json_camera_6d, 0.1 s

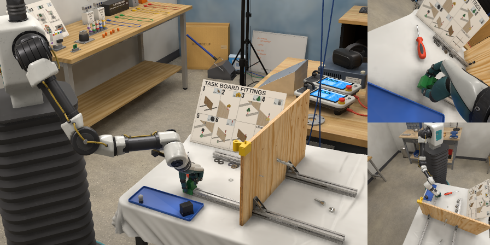R 21 245 1956, 3 90 44, 54 -39 75, 28, tips 16 25 124, 25 68 125, 6 68 125, -10 42 56, -22 41 51. Base. Camera 1853, -3 -90 -44
{"arm": {"position": [0.021, 0.245, 1.956], "rotation": [-0.842, -0.212, 0.496, 0.539, -0.386, 0.749], "gripper": 0.028, "thumb": [0.016, 0.025, 0.124], "index": [0.025, 0.068, 0.125], "middle": [0.006, 0.068, 0.125], "ring": [-0.010, 0.042, 0.056], "little": [-0.022, 0.041, 0.051]}, "base": [0.000, 0.000, 0.000]}

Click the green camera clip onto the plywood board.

{"arm": {"position": [0.021, 0.243, 1.954], "rotation": [-0.841, -0.209, 0.499, 0.540, -0.387, 0.747], "gripper": 0.013, "thumb": [0.019, 0.057, 0.111], "index": [0.022, 0.052, 0.120], "middle": [0.005, 0.053, 0.118], "ring": [-0.011, 0.042, 0.056], "little": [-0.021, 0.041, 0.051]}, "base": [0.000, 0.000, 0.000]}
